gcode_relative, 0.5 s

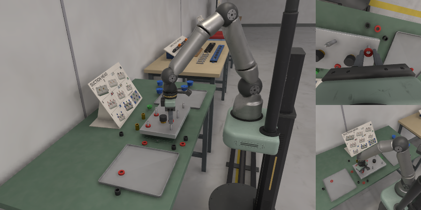R 385 241 120, 0 0 -100, -28 96 0, 27. Base. Camera 60 1218 700, 33 -84 -44, -94 -35 -5

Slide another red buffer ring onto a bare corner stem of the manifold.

G91 G1 X-0.3 Y0.4 Z-32.9 A0.0 B0.0 C0.0 S0.4
